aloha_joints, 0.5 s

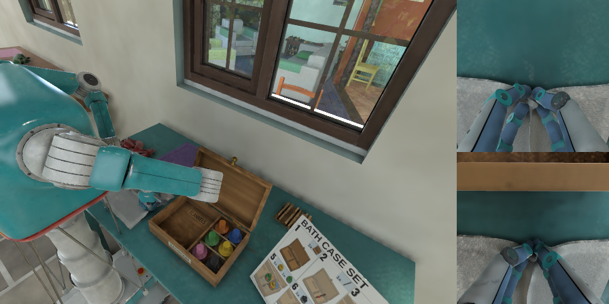R joints 51 37 -95 115 47 -72 -38, 257 -143 16, 0 1 -100, -71 70 1, 8, tips 0 -5 126, 6 0 127, 0 16 124, -17 0 124. L joints 70 21 -111 107 -124 60 159, 264 78 16, 1 0 -100, 69 72 1, 10, tips 0 8 125, 12 0 125, 0 -16 123, -14 0 124. Torso joints 571. Base. Camera -80 -699 811, 67 42 -61, 59 -80 10
[1.228, 0.371, -1.944, 1.863, -2.158, 1.040, 2.777, 0.08, 0.000, 0.008, 0.125, 0.012, 0.000, 0.125, 0.000, -0.016, 0.123, -0.014, 0.000, 0.124, 0.894, 0.654, -1.664, 2.009, 0.817, -1.251, -0.663, 0.06, 0.000, -0.005, 0.126, 0.006, 0.000, 0.127, 0.000, 0.016, 0.124, -0.017, 0.000, 0.124, 0.571, 0.000, 0.000, 0.000]

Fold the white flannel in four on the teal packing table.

[1.224, 0.371, -1.946, 1.850, -2.146, 1.031, 2.761, 0.00, 0.000, -0.007, 0.116, -0.012, 0.000, 0.111, 0.000, 0.002, 0.113, 0.004, 0.000, 0.113, 0.892, 0.652, -1.666, 2.000, 0.816, -1.248, -0.666, 0.00, 0.000, 0.021, 0.106, -0.035, 0.000, 0.096, 0.000, -0.018, 0.100, 0.017, 0.000, 0.100, 0.571, 0.000, 0.000, 0.000]
